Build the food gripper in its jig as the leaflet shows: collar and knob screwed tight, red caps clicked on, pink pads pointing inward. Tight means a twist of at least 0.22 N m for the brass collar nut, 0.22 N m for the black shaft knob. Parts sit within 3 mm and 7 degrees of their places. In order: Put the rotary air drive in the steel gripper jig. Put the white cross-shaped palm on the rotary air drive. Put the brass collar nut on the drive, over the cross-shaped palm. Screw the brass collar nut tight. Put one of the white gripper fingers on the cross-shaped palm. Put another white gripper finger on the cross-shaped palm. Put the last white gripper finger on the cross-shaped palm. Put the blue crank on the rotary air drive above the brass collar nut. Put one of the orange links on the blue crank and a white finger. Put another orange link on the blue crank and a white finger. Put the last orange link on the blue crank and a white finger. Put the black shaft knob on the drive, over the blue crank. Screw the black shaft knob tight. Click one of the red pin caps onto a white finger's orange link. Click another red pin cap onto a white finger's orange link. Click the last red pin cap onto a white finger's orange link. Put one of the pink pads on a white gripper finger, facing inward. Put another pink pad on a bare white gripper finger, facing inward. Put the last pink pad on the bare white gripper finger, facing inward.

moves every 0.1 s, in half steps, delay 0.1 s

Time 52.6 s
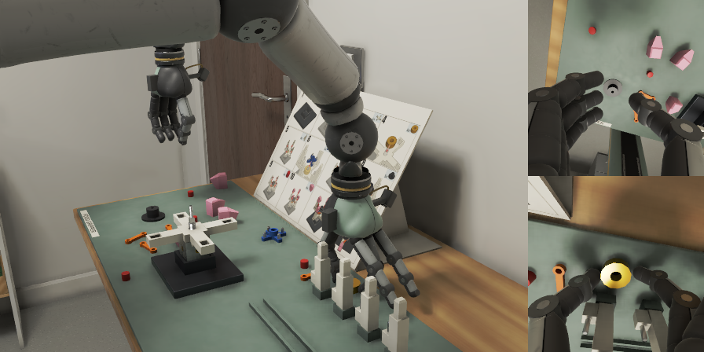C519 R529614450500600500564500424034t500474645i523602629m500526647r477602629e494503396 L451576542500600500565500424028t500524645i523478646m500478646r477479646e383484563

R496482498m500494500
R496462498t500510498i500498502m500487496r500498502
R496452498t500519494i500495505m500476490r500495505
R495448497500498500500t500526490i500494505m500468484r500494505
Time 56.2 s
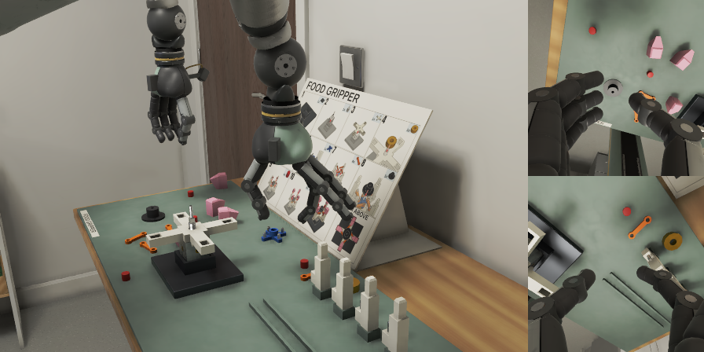C519 R507589457499600500594501467045t500468645i523602629m500531647r477603629e490481393 L451576542500600500565500424028t500524645i523478646m500478646r477479646e383484564

R595552472500554500500
R577570477501544498500
R549566485501528498500
R529550489499518497500
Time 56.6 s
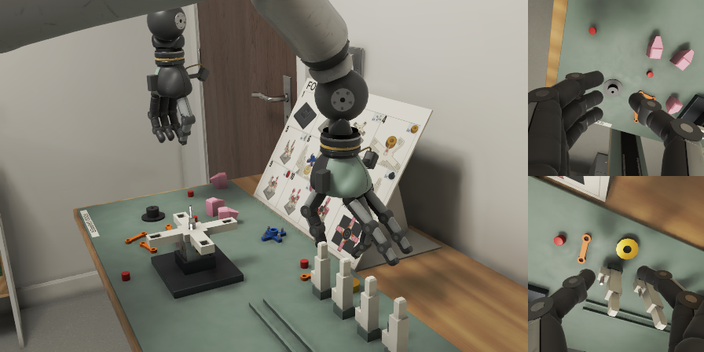C519 R526601451499600500576501435046t500468645i523602629m500531647r477603629e493492393 L451576542500600500565500424028t500524645i523478646m500478646r477479646e383484564

R511524496
hold
R496498498
hold
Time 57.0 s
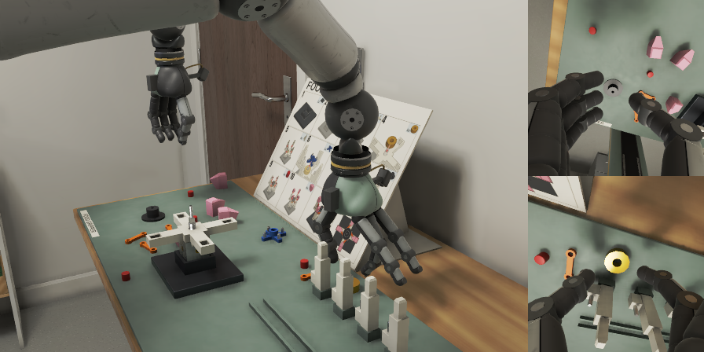C519 R529606450500600500572500431046t500468645i523602629m500531647r477603629e493498395 L450576542500600500565500424028t500524645i523478646m500478646r477479646e383484564

R499502497
R502516496
R500530496502500501500
R499534497
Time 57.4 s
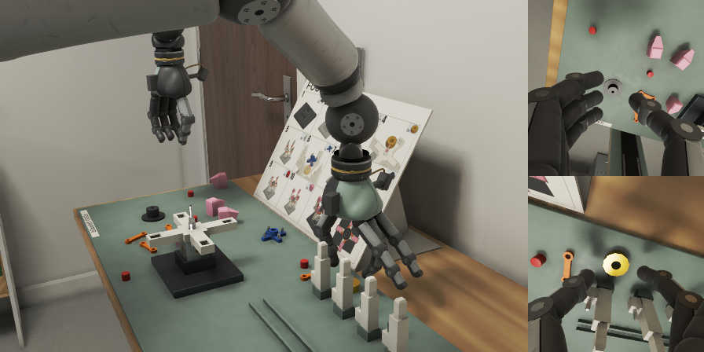C519 R529609450500600500572500431046t500468645i523602629m500531647r477603629e493499395 L451576542500600500565500424028t500524645i523478646m500478646r477479646e383484564

R499530497
R499522497501500498500
R499514497
hold
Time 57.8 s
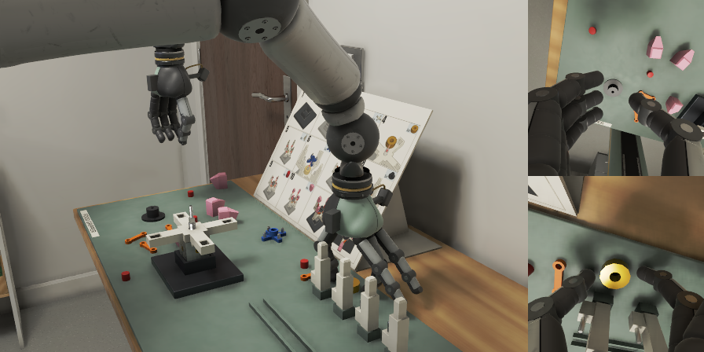C519 R530615450500600501572500431045t500468645i523602629m500530646r477603629e494503396 L451576542500600500565500424028t500524645i523478646m500478646r477479646e383484564

hold
hold
R498500499
R496496498t500501501m500499501
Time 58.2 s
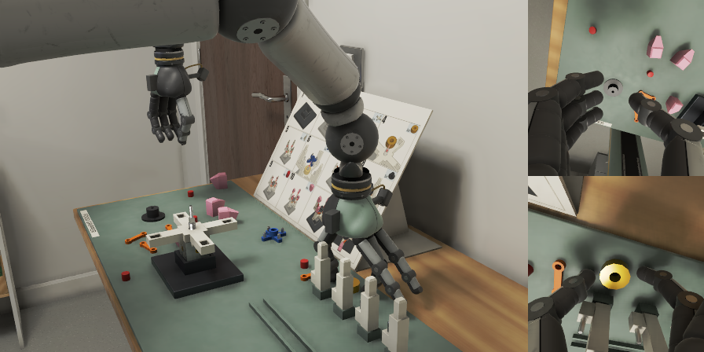C519 R530615450500600501572500431045t500468645i523602629m500531646r477603629e494503396 L450576542500600500565500424028t500524645i523478646m500478646r477479646e383484564

Rt500505500m500496500
R499496497t500508500m500492500
Rt500505500m500489500
Rt500505500m500495500
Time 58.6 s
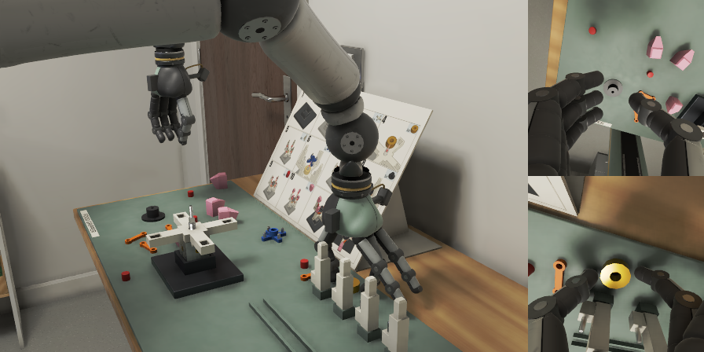C519 R530614450500600501572500431037t500472645i523602629m500526647r477603629e494503395 L451576542500600500565500424028t500524645i523478646m500478646r477479646e383484564

Rt500505500m500495500
Rt500504499i500500501m500494498r500499501
Rt500511497i500496503m500483494r500495504
Rt500516494i500494505m500475489r500494505
Ri500494505r500494505
Rt500517494i500494505m500476491r500494505
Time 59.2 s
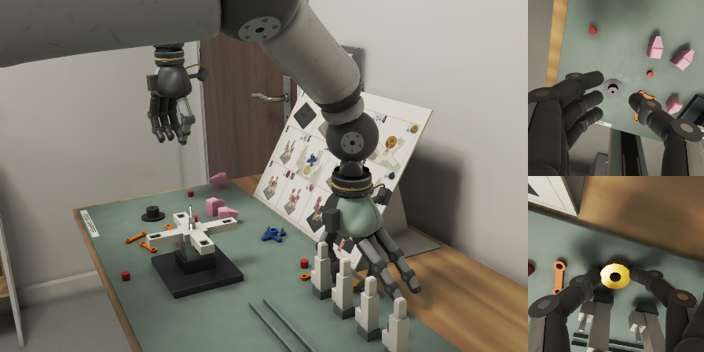C519 R530614450500600501572500431027t500475645i523599632m500520646r477599632e494503395 L451576542500600500565500424028t500524645i523478646m500478646r477479646e383484564

Rt500514496i500494505m500481494r500494505
Rt500510497i500493505m500487496r500493505
Rt500509497i500493504r500493504
Ri500493504r500493504
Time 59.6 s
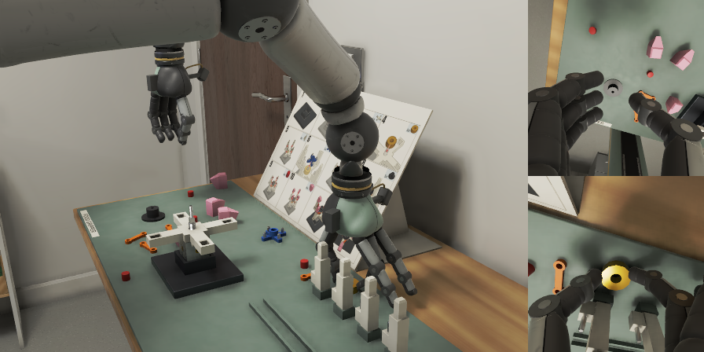C519 R530614450500600501572500431027t500476645i523593637m500521646r477593637e494503395 L451576542500600500565500424028t500524645i523478646m500478646r477479646e383484564

R499494497t500508498i500493504m500487496r500493504
R499472497i500493504r500493504
R497446496i500493504r500493504
R497424496i500493503r500494503
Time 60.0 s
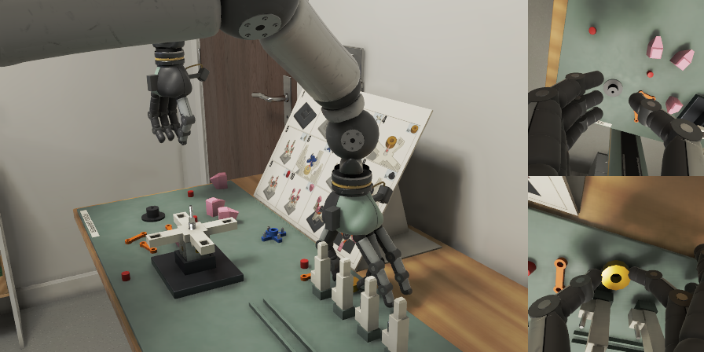C519 R530612450500600501572501431027t500476645i523584642m500521646r477584642e494501395 L451576542500600500565500424028t500524645i523478646m500478646r477479646e383484564

R494412499t500510497m500486495
R481406502499490502500t500512496m500484494
R458412509497476501500t500513496m500481493
R422440521498458499500t500515495m500478492r500499500
